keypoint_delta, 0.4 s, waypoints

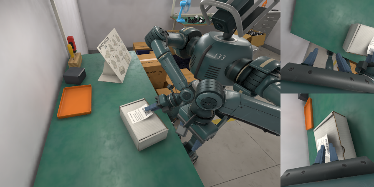R 61 527 475, -77 62 12, 62 71 33, 14. L 180 430 255, 1 100 1, -47 0 88, 60. Base. Camera 632, 2 66 75, 100 -3 0

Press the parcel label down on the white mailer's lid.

R506496504 L500500500 B500500500
